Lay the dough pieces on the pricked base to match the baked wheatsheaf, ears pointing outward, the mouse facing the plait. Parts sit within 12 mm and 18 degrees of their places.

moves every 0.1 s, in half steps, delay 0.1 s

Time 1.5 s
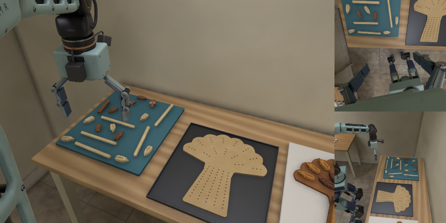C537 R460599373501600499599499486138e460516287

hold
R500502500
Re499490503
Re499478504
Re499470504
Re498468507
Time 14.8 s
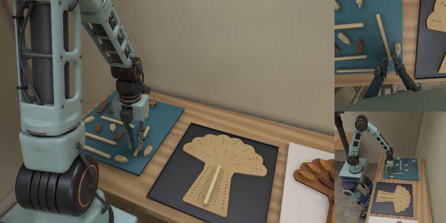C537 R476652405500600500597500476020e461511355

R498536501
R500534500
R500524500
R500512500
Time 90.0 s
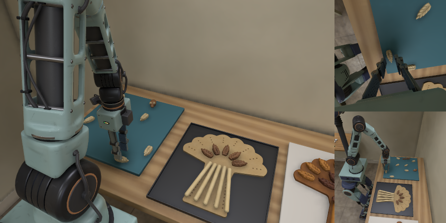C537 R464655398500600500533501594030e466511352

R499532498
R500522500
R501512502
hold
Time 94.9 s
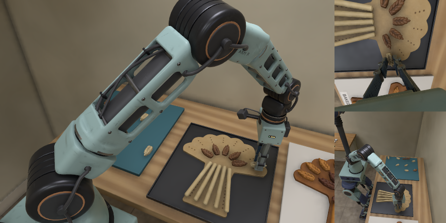C537 R576660388500600500520500598020e519536348

R500512500500500500503
hold
R500500500
hold
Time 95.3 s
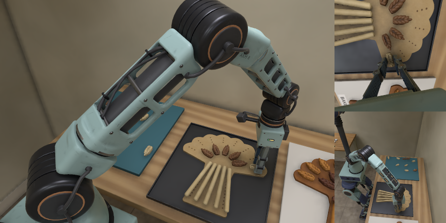C537 R576661388500600500520500598024e519537348

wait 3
R500486500
R500470500
R494460502
R486462509500502500506
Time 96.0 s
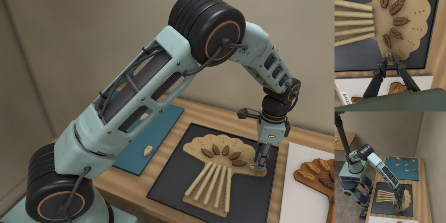C537 R575656388500600500520500598024e517534347

R466470523500508500500
R442482535500514500500
R420490550500520500500
R405492561501524502500
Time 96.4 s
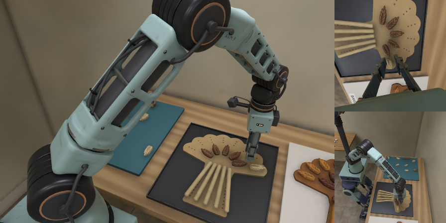C537 R564651395501600500530500596030e509529350

R398496566501528502500
R396500565499530503500
R398500564501530502500
R396500567501530502500
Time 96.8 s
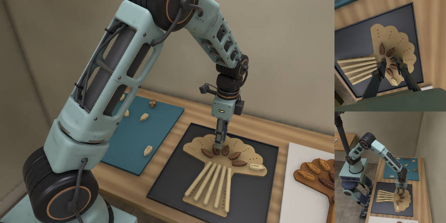C537 R541651410500600500550500587030e498524358

R398500564501530502500
R396500567501530502500
R396500567500530500500
R396500565498530501500
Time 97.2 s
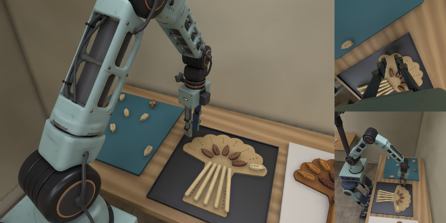C537 R519651425501600500568499573030e487523366

R396500565499532503500
R399502563501532502500e448508540
R398502566503530501500
R398504564501528502500
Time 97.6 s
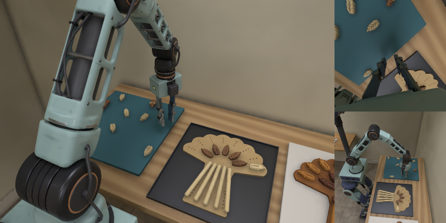C537 R497651439500600500583500555030e476525374

R396504565501530502500
R398504566501530502500
R398504564501530502500
R401504563500528500500
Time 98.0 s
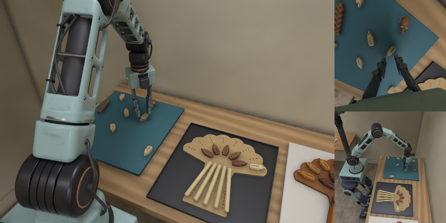C537 R474652454500600500594500535030e465530383

R417502553500522500500
R438500539503516501500
R464500523503510501500
R484500510
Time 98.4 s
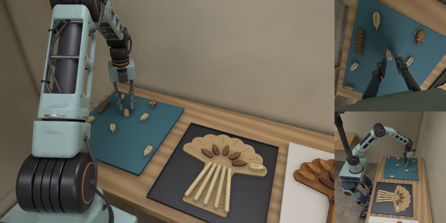C537 R460652463500600500598500522030e457534389

R495500504
hold
R500500500
hold
hold
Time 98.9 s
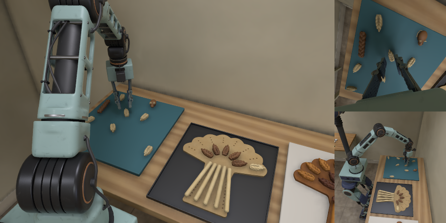C537 R459652463500600500598500522030e457535389

R504504501
R509508501
R506516500500498500500
R503522501
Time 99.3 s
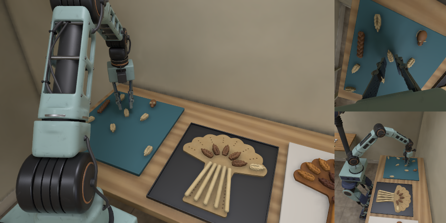C537 R460654463500600500597500523030e458535390

R500528500
R500530500
R500522500
R500510500
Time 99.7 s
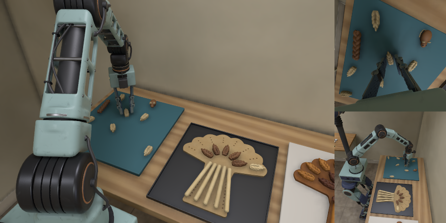C537 R460660463500600500597500523029e458538392

R500504500
R500502500
hold
hold
R500500500500500500491
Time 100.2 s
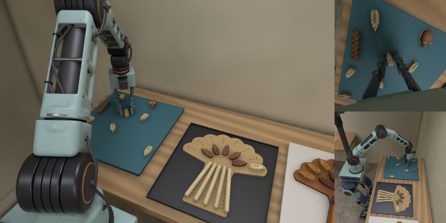C537 R460660463500600500597500523029e458538392

hold
hold
hold
R500492500
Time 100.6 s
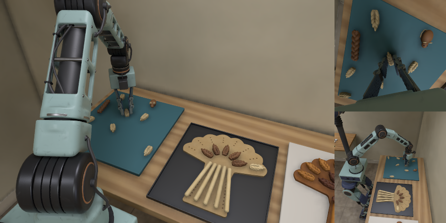C537 R460660463500600500597500523021e458538392

R500476500
R503464497
R509460495
R525468487500506500500
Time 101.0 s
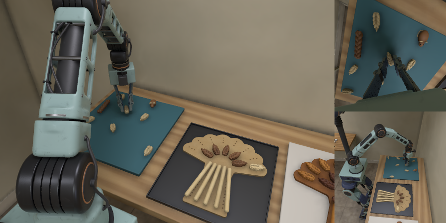C537 R461654463500600500597500523021e458535389

R548480474498516501500
R574490459498528501500
R598494448500536500500
R611498442500542500500
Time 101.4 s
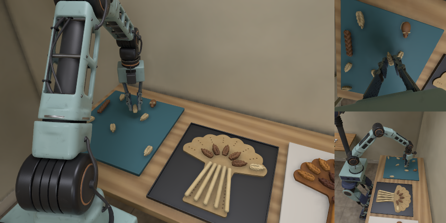C537 R476651455500600500600500504021e463530384

R614500438500546500500
R612500439500548500500
R610500440498548501500
R612500439498546501500
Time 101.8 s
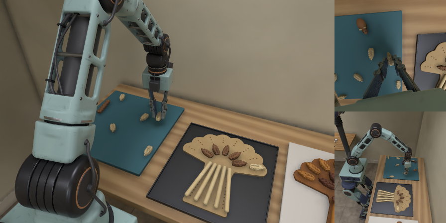C537 R501650441499600501595501468021e472526378

R614500438499546498500e529498487
R612500439499548498500
R612500439500548500500
R612504439500546500500
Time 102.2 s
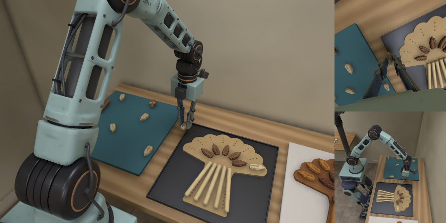C537 R525650427499600501577501437021e480526375

R612506439497546499500
R610508440497546499500
R613508441500548500500
R614510438500548500500
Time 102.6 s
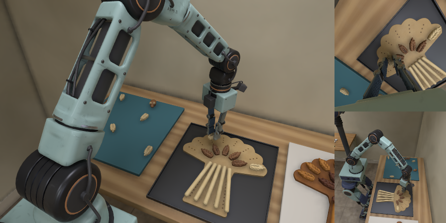C537 R550652413499600500550500414021e491530374

R613510436499544498500
R600508446499536498500
R582504456501530497500
R553502470502520499500
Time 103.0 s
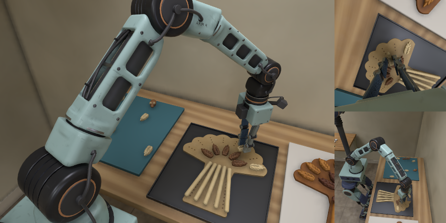C537 R571654401500600500523500403021e503537372

R528500484499512498500
R511500494
hold
hold
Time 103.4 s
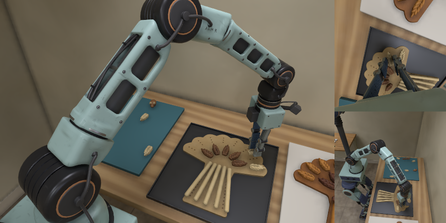C537 R575654399500600500518500402021e505538372

hold
hold
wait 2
R502512499
R502524499
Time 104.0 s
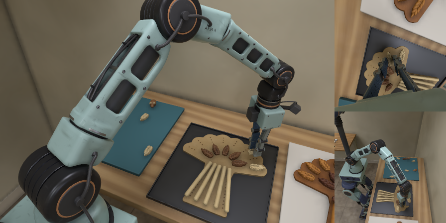C537 R575655399500600500518500402021e505539372

R502530499
R502528499
R500520500
R500510500500500500503
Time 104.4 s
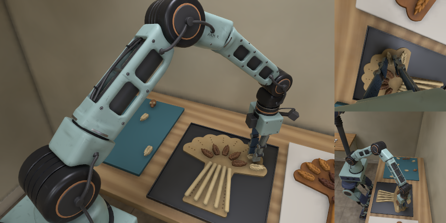C537 R576660399500600499518499402021e507541373

R500504500
hold
hold
R500484500
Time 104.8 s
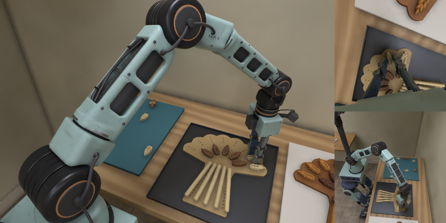C537 R576661399500600500518499402024e507542373

R500468500
R494460502502498499500
R486464503500494500506
R465472510500482500500
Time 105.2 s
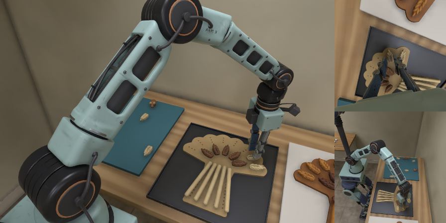C537 R574653399501600500520500402024e504537371

R443482520500468500500
R421488528500450500500
R404494534498436501500
R396496535498426501500
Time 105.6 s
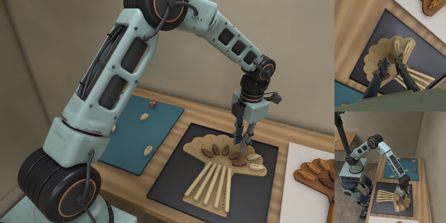C537 R558651405500600500553500415030e495530369

R396498535500424500500
R398500534500424500500
R396500537498422501500
R396500537498422501500
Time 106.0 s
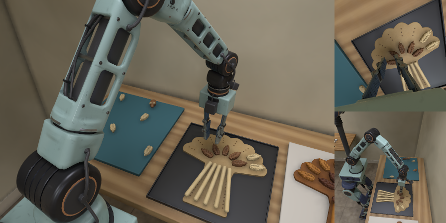C537 R538650412501600500588499453030e488524367

R398500534500424500500e465484498
R396500535501424502500e466486499
R396498537501424502500
R398500534500424500500
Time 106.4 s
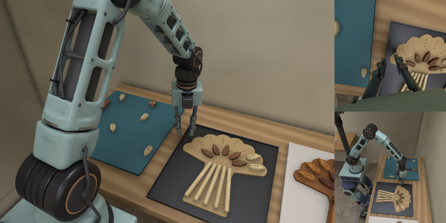C537 R513650421500600500599500517030e479520366

R398500534500424500500
R396500535500424500500
R396500535498424501500
R398502534498424501500
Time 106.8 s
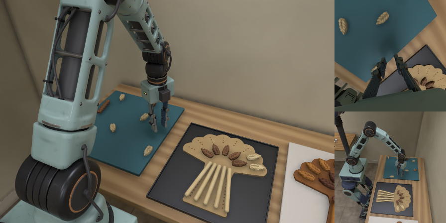C537 R490650429501600500573500569030e473519368

R396502537501422502500
R399502534501424502500
R398502534501424502500
R396504535501424502500
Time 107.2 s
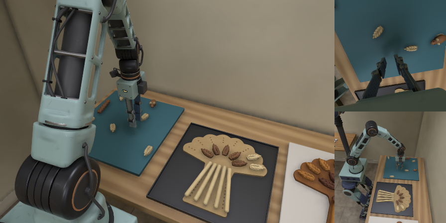C537 R467651437500600499521500598030e469521372

R398504536502426499500
R398504534502424499500
R396504535501424502500
R396504535501426502500
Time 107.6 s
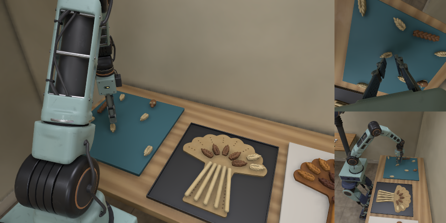C537 R445652445500600500464500593030e465526380

R399504534500430500500
R415502528500444500500
R438500522503460501500
R464500513503476501500
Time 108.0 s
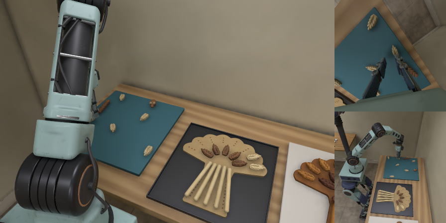C537 R427652451501600500428501570030e460533387

R483500506501488502500
R494500502
hold
hold
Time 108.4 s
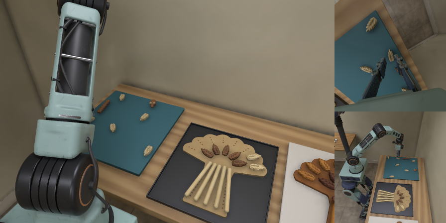C537 R424652452500600500424500565030e460534388

hold
hold
R499514503500502500500
R498528505500504500500
R497534503
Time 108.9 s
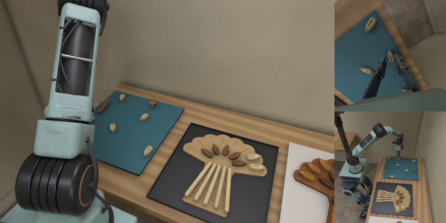C537 R424655453500600500425500567030e459535390

R500530500
R502522499
R500512500
hold
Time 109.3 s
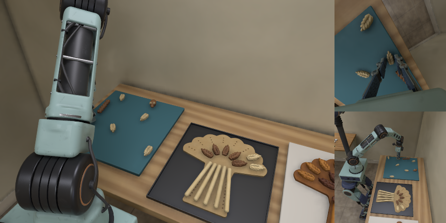C537 R424660453500600500426500567030e459537392

hold
hold
R500500500500500500491
hold
hold
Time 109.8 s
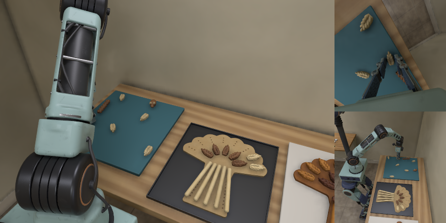C537 R424660453500600500426500567024e459537392

hold
R500492500
R500476500
R504464501
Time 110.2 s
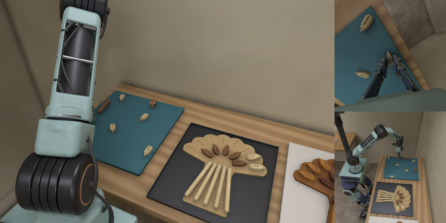C537 R424659452500600500426500567021e459537391

R508460499500502500500
R523468494500512500500
R546482486500524500500
R574492480500540500500
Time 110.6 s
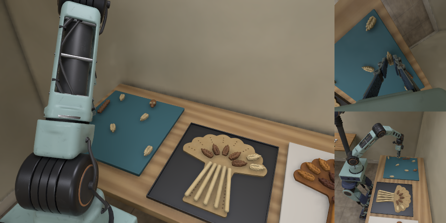C537 R429651451500600500432500574021e462531386

R595496475500556500500
R606496471498568501500
R609498467498574501500
R608500468500574500500
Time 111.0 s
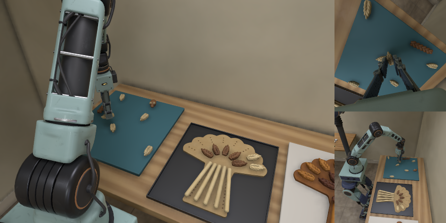C537 R452650444499600500475500597021e468525378

R608500470499572498500
R608500470497574499500e513486476
R606502471498574501500
R610500469500574500500
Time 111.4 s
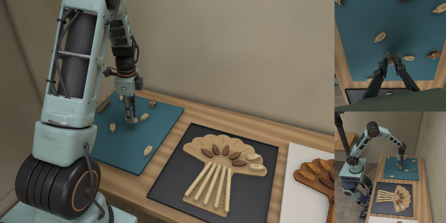C537 R475651437499600500531500595021e472522372

R610500469500574500500
R608500468498574501500
R608500470497574499500
R608500470499572498500
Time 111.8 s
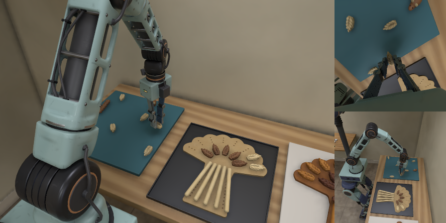C537 R496650431499600500573501568021e477521369

R608502470500574500500
R610504469500574500500
R610506469499574498500
R609506467499574498500
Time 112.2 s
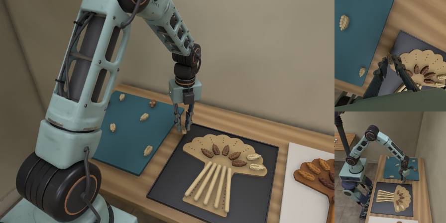C537 R523651423500600500599500511021e485524369

R608506468500574500500
R610508469500576500500
R610508469500576500500
R608506470500572500500
